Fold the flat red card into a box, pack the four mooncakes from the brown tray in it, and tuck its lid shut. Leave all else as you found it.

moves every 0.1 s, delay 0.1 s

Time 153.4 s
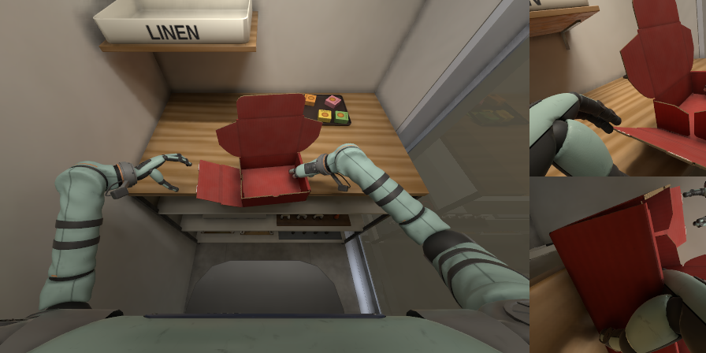C557 R527639337495589546401500490006t511531604i518548604m504550604e596604265 L434614319561579501468525409070t512502604i518420606m503420605e397615232 E500552

L502499500
hold
hold
L502520496500498500500
L506539492500497500500
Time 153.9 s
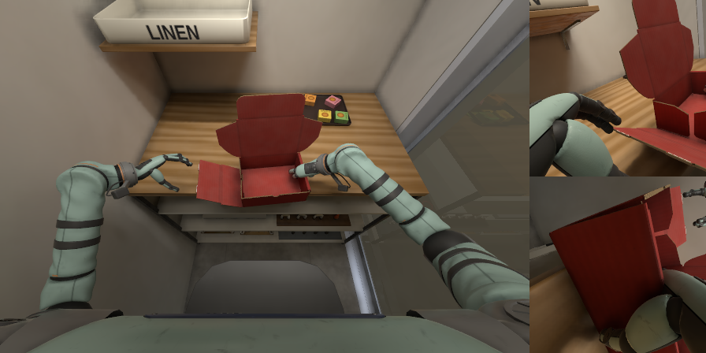C557 R527639337495589546401500490006t511531604i518548604m504550604e596604265 L435614319561579501468525409070t512502604i518420606m503420605e397615232 E500552

L515535495e529515487
L522521501501500501500
L521502503504505506500
L516485504507509510500
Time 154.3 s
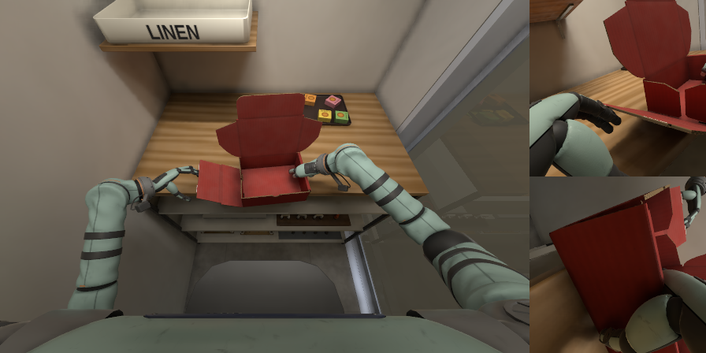C557 R527639338495589546401500490006t511531604i518548604m504550604e596604265 L440628318561579503470526408070t512502604i518420606m503420605e408620227 E500552

L512479504509511512500
L513480504509512512500
L514482504509511512500
L515483504510511512500e498496520
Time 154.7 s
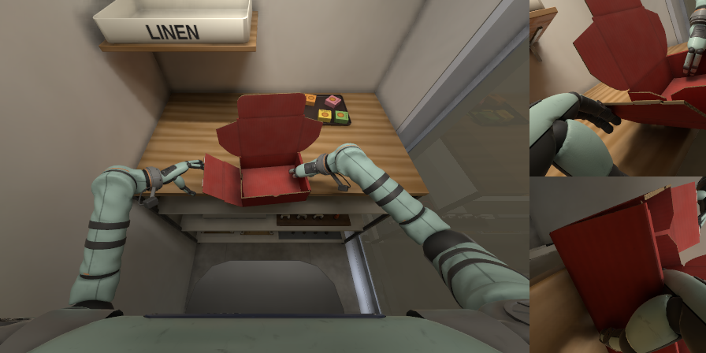C557 R527639337495589546401500490006t511531604i518548604m504550604e596604265 L446621320547588504452530418070t512502604i518420606m503420605e404619234 E500552

L516485504510512511500e500497521
L517486505509512511500e499495522
L518488505509511512500e500495523
L520489505509511512500
